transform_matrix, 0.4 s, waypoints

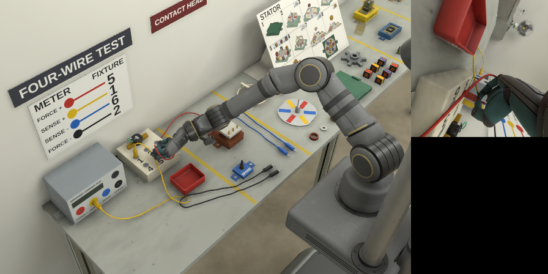R 592 296 72, 81 39 -44, -40 91 6, 0, tips 14 33 90, 15 47 92, 6 38 53. Base. Camera -195 863 1130, 49 -49 -72, -71 -70 -1
matrix: -0.428 -0.404 0.808 0.592 -0.131 0.913 0.387 0.296 -0.894 0.060 -0.444 0.072; gripper: 0.000; thumb: 0.014 0.033 0.090; index: 0.015 0.047 0.092; middle: 0.006 0.038 0.053
base: 0.000 0.000 0.000

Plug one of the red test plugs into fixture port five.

matrix: -0.427 -0.404 0.809 0.594 -0.131 0.913 0.387 0.297 -0.895 0.059 -0.443 0.071; thumb: 0.016 0.044 0.083; index: 0.019 0.032 0.083
